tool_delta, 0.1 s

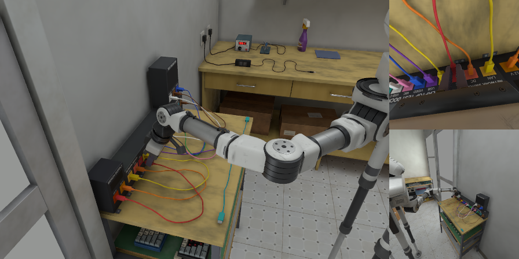R -169 663 788, -38 92 11, -28 0 -96, 11. Base. Camera 721, -1 56 83, 100 2 0

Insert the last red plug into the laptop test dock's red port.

R498500501500500500489 B500500500
